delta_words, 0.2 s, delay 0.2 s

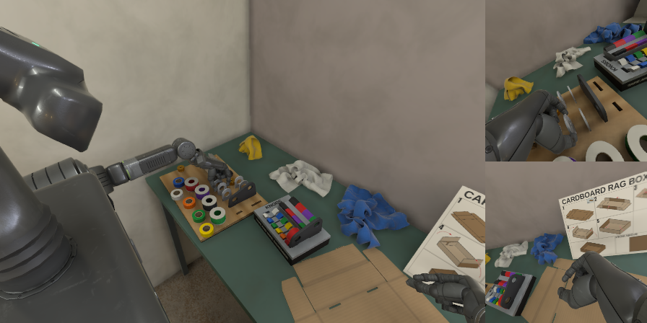R 355 531 274, -52 62 59, 84 26 47, 3, tips 15 33 124, 16 60 125, 6 44 74, -10 40 66, -21 39 60. L -102 678 749, 14 97 -21, -83 -1 -55, 24, tips 15 -20 124, 15 -73 126, 7 -44 71, -10 -40 63, -21 -39 57. Base. Camera 741, -2 60 80, 100 3 0

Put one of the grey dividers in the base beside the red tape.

R right 0 tipaway 0t500499500i500500500m500500500r500500500l500500499 L right 26 up 89 near 25 tipaway 0 close 15t500493499i500505499m500500497r500499498l500499498 B500500500
